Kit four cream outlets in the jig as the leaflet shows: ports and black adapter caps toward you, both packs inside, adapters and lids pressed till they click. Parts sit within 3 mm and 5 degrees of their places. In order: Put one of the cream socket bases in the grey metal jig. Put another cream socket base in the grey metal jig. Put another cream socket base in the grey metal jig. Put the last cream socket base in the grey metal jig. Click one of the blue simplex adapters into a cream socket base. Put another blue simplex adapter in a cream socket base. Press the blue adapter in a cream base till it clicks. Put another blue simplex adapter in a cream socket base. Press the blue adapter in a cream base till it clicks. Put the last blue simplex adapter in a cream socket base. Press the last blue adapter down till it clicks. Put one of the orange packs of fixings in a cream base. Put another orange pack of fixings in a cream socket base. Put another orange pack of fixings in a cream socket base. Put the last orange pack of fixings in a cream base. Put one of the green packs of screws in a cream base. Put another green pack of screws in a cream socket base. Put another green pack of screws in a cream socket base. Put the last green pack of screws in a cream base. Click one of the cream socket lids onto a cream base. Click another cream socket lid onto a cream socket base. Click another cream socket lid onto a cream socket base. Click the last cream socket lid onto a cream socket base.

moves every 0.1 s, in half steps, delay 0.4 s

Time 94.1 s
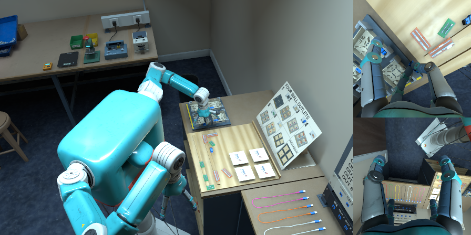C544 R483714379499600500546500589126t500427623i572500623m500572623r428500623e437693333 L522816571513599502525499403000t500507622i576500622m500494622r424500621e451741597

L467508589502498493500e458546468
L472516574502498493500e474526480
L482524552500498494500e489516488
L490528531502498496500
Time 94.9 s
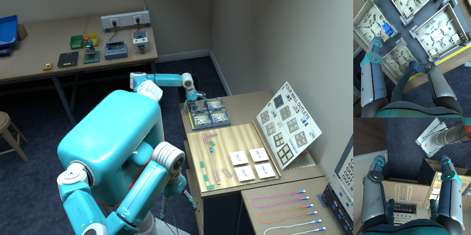C544 R483714379499600500546500589126t500427623i572500623m500572623r428500623e437693333 L509820610523597503528496404000t500507622i576500622m500494622r424500621e428752589

hold
L499504499
L497510497499500501500
L497510500
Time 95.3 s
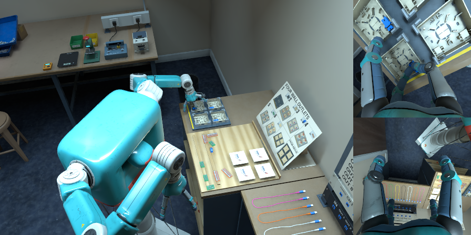C544 R483714379499600500546500589126t500427623i572500623m500572623r428500623e437693333 L508822611524597503528497404000t500507622i576500622m500494622r424500621e428752589

L497506500
L496504501
L497500503500502500500
L499500501500510500500
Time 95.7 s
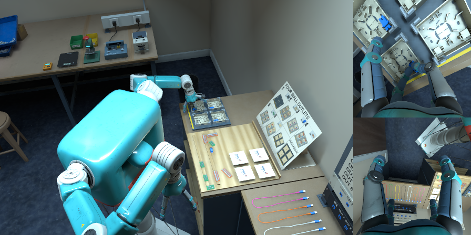C544 R483714379499600500546500589126t500427623i572500623m500572623r428500623e437693333 L508824611523597503528496404000t500507622i576500622m500494622r424500621e428753589

L500500497503518500500
L499500496503518500500
L500498497503514500500
L499500499
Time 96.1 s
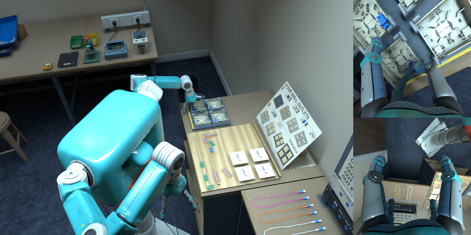C544 R483714379499600500546500589126t500427623i572500623m500572623r428500623e437693333 L508825611523597502525496403000t500507622i576500622m500494622r424500621e428753589

hold
L499502499
hold
L500502500
